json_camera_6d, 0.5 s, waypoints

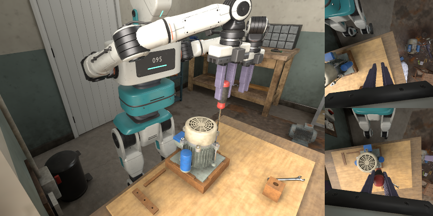R 206 -46 619, 2 87 48, 88 -24 41, 28. L 362 -86 807, 2 87 49, 81 -30 50, 18. Base. Camera 597, -2 -87 -49
{"right": {"position": [0.206, -0.046, 0.619], "rotation": [-0.473, -0.418, 0.775, 0.881, -0.244, 0.406], "gripper": 0.028}, "left": {"position": [0.362, -0.086, 0.807], "rotation": [-0.581, -0.385, 0.717, 0.813, -0.301, 0.498], "gripper": 0.018}, "base": [0.000, 0.000, 0.000]}

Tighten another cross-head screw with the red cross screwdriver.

{"right": {"position": [0.207, -0.042, 0.621], "rotation": [-0.113, -0.479, 0.870, 0.993, -0.078, 0.086], "gripper": 0.000}, "left": {"position": [0.362, -0.087, 0.807], "rotation": [-0.581, -0.385, 0.717, 0.813, -0.301, 0.498], "gripper": 0.018}, "base": [0.000, 0.000, 0.000]}
